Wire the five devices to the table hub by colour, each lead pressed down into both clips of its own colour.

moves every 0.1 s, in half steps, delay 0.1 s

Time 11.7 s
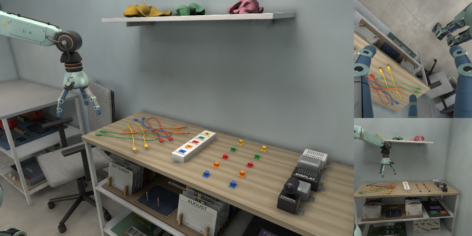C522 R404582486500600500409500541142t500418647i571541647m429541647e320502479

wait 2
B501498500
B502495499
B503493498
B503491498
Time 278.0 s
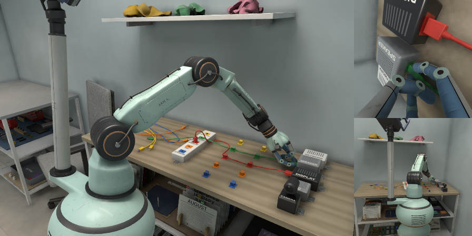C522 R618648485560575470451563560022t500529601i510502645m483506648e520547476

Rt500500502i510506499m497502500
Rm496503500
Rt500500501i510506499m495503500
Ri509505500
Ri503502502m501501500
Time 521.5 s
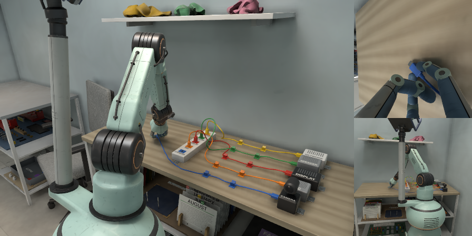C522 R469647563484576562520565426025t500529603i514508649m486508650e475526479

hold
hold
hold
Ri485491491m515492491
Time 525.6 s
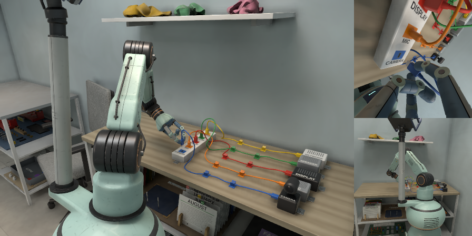C522 R499635514562560450547420463022t500529603i514503647m486503647e465533487

R500502500
hold
hold
R500506500501498504500
R500514500502496506500
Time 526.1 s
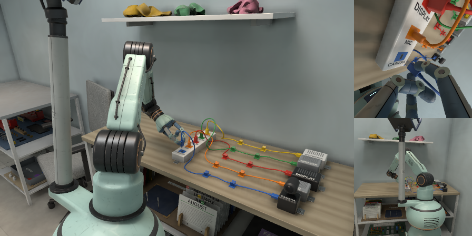C522 R499636514562560450547420462022t500529603i514503647m486503647e465534488

R502514499503496503500
R501514502
R501512502500500500500
R500512500
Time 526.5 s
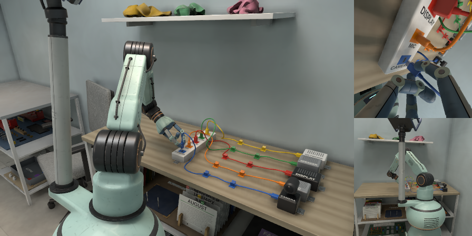C522 R499639515562563452550422462022t500529603i514503647m486503647e465534488

R500510500
R500510500
R500508500
hold
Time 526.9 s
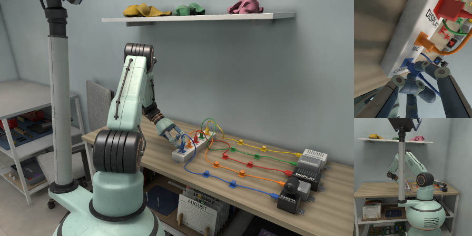C522 R499641515562562452550422463023t500529603i513504647m486504647e465536489

hold
R502504499500504500500
R503506501500508500500
R501506502
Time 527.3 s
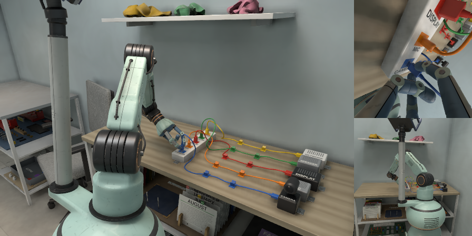C522 R499641515561562451549422461023t500529603i513505647m486505648e465537489

R500506500
R499506498501494502500
R499508498501488502500
R501508497500488500500
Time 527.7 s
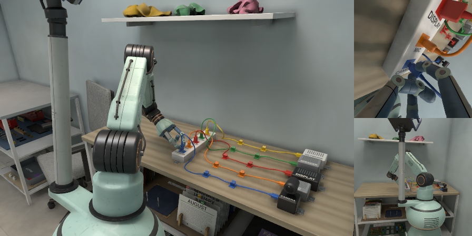C522 R499642515561563452550422462023t500529603i513506647m486506648e465537490

R501508497
R502508499500502500500
R503508501499506503500
R503510501495506504500
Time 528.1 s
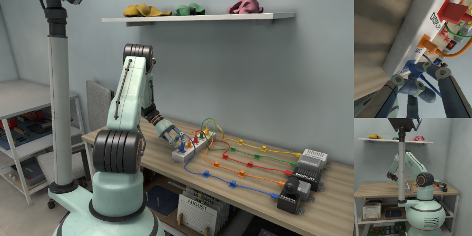C522 R499642515563562453551422463024t500529603i513507647m486507648e464537490

R503510501492502507500
R504510499491500510500
R504510499491500510500
R504510499494500506500
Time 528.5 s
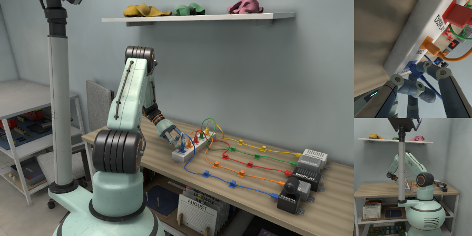C522 R499643516559562449554422467024t500529603i513508647m486508648e465539491

hold
R501510496503500497500
R501512496508500493500
R501512496516500490500
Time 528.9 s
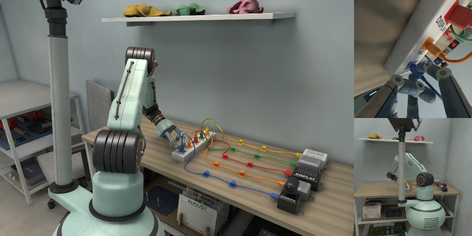C522 R499643516559562448553422467024t500529603i513508647m485507648e466539491

R498506494521500486500
R498504494519500487500
R499504498512500492500
R500504500507500495500
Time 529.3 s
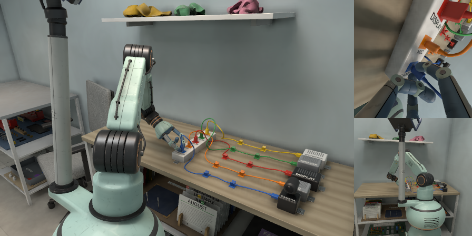C522 R499644515565562456546422457024t500529603i513506647m486507648e464537490

R502504499502500499500
R502504499495500504500
R502504499492500507500
R504504501490500508500
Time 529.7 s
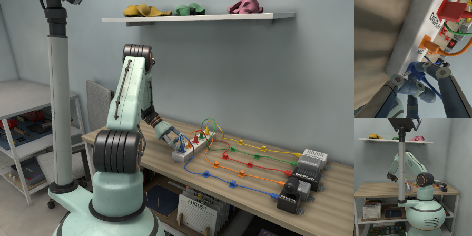C522 R499644515564562456547422458024t500529603i513506647m486507648e464537490

R504504501490500508500
R502504499494500506500
R502504499
hold
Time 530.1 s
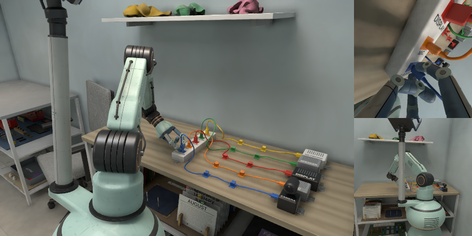C522 R499644515562563452550422462024t500529603i513507647m486506648e465538491

hold
Ri508505500m494503500
Ri512507499m491505500
Rm489506500
Ri506503500m496503500
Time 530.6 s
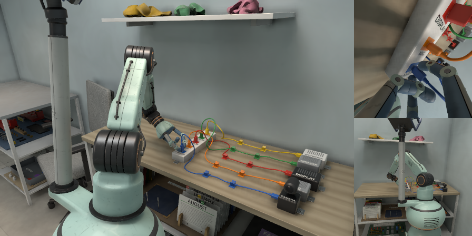C522 R499644515561563452550422462034t500529603i520511646m480510647e465538491

Ri498499501m502500500
Ri495498500m505499499
Ri495498500
hold
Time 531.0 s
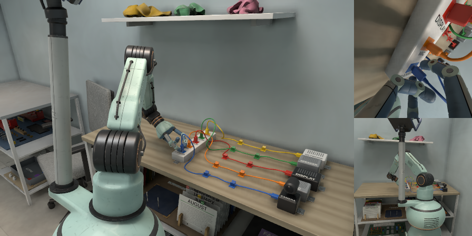C522 R499644515561563452550422462034t500529603i521511647m480511647e465538491

hold
R502488499
R503476497501500502500
R505472496503500503500
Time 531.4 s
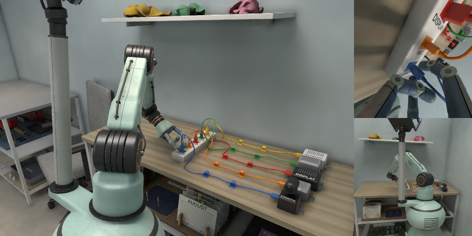C522 R499643515561563453550422462032t500529603i519511647m481511647e465538490

R503476497
R501486497
hold
hold
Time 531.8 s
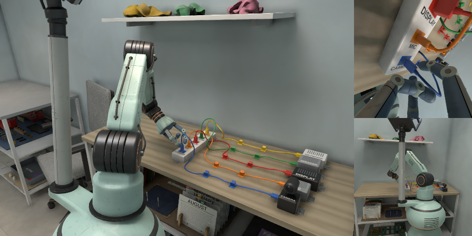C522 R500639514561565453552424461032t500529603i519511647m481511647e466533487

hold
Ri492495500m509495500
Ri488493499m512493499
Ri488493499m512493499
Ri488493497m511494497
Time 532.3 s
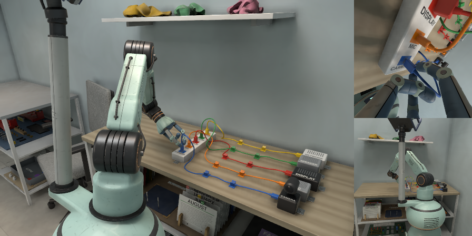C522 R500638514561564453551423461023t500529603i513507648m487507648e466533487

Ri484491494m516491494
Ri483491492m517491492
hold
Ri484493492
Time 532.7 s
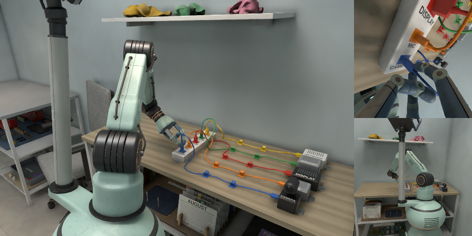C522 R500638514561564453551423461020t500529603i511505649m489505649e465533487

hold
hold
R504508499
hold
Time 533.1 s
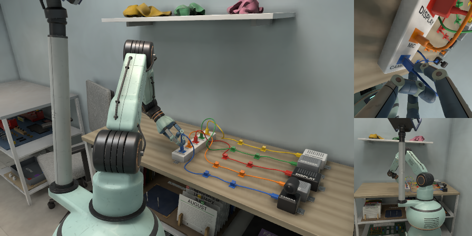C522 R500638514561564453551423461017t500529603i509505648m491505648e465533487

R504512499
R502516499
R500518500t500500499
R500520500
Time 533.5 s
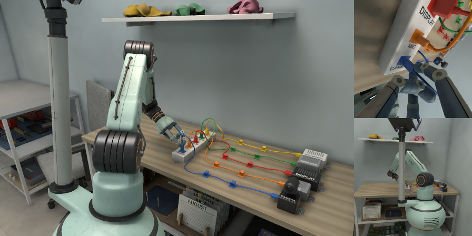C522 R500639514561564453551423461018t500529603i509505648m491505648e466533487

R500518500
R500520500
R500524500
R500526500
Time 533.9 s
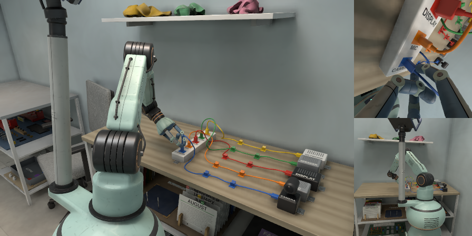C522 R500640515561564453551423461021t500529602i509510649m491510649e465534488

hold
hold
R506516498
R506512498
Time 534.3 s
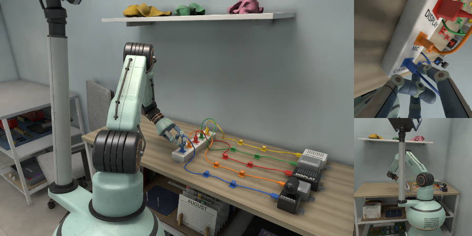C522 R499640515562563453550423462024t500529602i509512649m491512649e465535489

R505508496
R505506496
R504508499
hold
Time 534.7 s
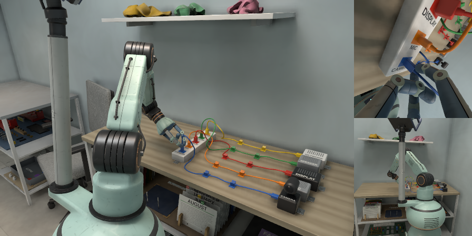C522 R500639514561564453551423461020t500529602i509508649m491508649e465534488

R502510499
hold
Ri503502500m497501500
Ri511506500m490506500
Ri511507500m489507500
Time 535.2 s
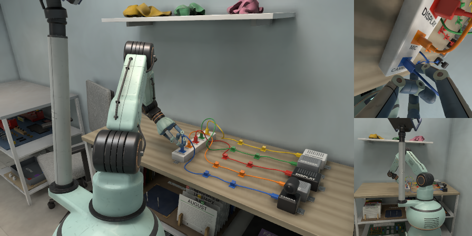C522 R500640514561564453551423461022t500529602i510510649m489509649e466534488

Ri514506500m486506500
Ri504501500m494502500
Ri499497499m501497499
Ri496496499m504496499
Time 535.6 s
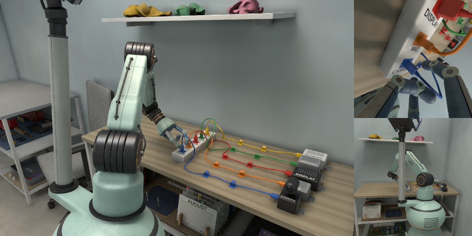C522 R500641514561564453551423461039t500529602i521515648m477515648e466535488

Ri497497499m504496499
Rm502498499
Ri499499499
Ri500499499
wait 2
R485480512
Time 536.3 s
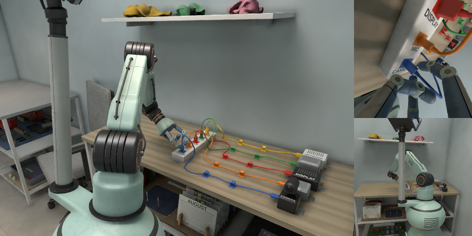C522 R500641514561564453551424461031t500529602i518510647m482511647e466535488

R472456523
R468436528
R472426529504496499500
R487416524521482495500
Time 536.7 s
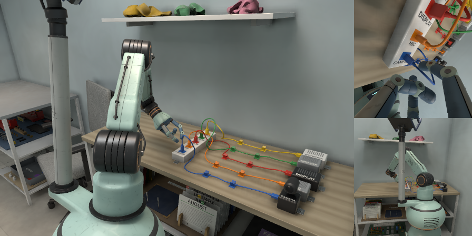C522 R495632518561565454552424461031t500529602i518510647m482511647e463532486

R505412515540468492500t500500501
R536420489550462493500
R566436464553462494500
R592464438552466503500
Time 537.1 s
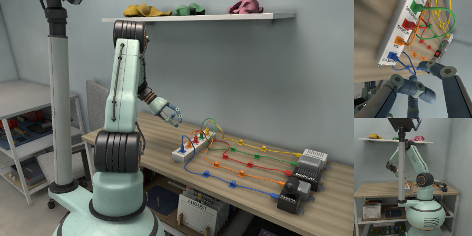C522 R497614522570570485557432453031t500529603i518510647m482511647e463513468

R607486420549470512500
R612498409545480520500
R610500410539490526500
R606504410527496533500
